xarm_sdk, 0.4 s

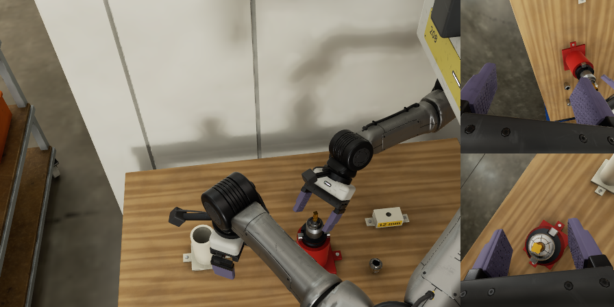R 314 54 211, 52 48 -70, 68 -74 0, 72. L 500 198 361, 2 -7 -100, -42 -90 5, 94. Base. Camera 485 709 1262, 0 -64 -77, -99 8 -7
right.set_servo_cartesian([314.4, 53.9, 211.3, -179.7, -45.2, 42.4])
right.set_gripper_position(648)
left.set_servo_cartesian([499.9, 197.6, 361.4, 177.2, -2.8, -25.0])
left.set_gripper_position(850)
base.move(0.0, 0.0, 0.0)

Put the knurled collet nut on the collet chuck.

right.set_servo_cartesian([326.8, 40.0, 250.1, -180.3, -45.1, 41.1])
base.move(0.1, 0.0, 0.0)
